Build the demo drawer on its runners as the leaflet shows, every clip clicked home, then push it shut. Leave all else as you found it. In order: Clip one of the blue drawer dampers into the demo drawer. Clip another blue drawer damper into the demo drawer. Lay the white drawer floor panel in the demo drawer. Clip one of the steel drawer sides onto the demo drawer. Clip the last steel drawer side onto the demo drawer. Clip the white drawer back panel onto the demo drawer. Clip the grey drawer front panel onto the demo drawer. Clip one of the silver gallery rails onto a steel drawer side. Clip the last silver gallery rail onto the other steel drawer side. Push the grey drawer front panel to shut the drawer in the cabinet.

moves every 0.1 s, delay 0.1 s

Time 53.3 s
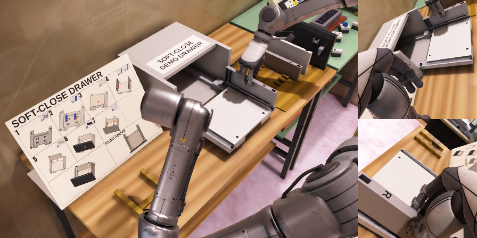C545 R567711510500600500434500425010t516537634i525564635m506563636r489547560e658625518 L500677411500600500487500401046t513480634i525418636m506418635r489418631e491684321

R501501500500499502500t500522492
R502503500499498503500t500522492
R502504500499498502500t500522492
R501504499t500522492
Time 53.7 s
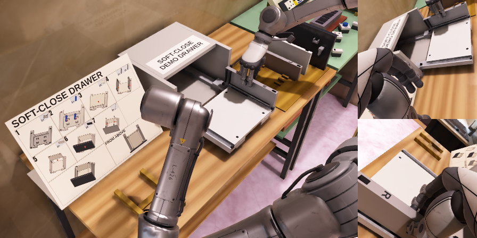C545 R568712510497600499435497424010t516536634i526563635m507563636r489547560e658626518 L500677411500600500487500401046t513480634i525418636m506418635r489418631e491684320

R500504498t500522492
R500504498t500522492
R500504498t500522492
R500504499t500522492
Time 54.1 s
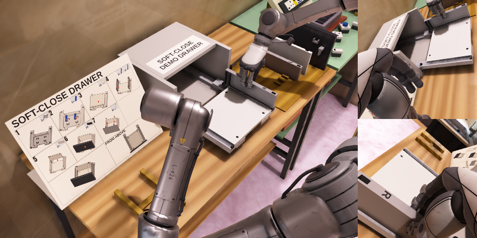C545 R567715510497600499436497423010t516536634i526563635m507563636r489547560e658628518 L500677411500600500487500401046t513480634i525418636m506418635r489418631e491684321

R500504499t500522492
R500504499t500522492e494500501
R500506499t500522492e494502501
R500507499t500522492
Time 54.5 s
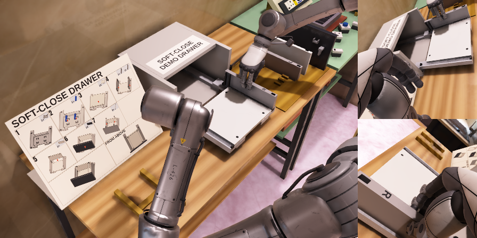C545 R567716510497600499436497424010t516536634i525563635m507562635r489547560e657628518 L501677411500600500487500401046t513480634i525418636m506418635r489418631e491684320

R501507499t500522492
Rt500523492i498491497
Rt500523492
Rt500523492
Rt500517495i499493498m499490496
R501503499t500506499i500498500m500497499
R501500499t500499500i500501500m500501500
hold
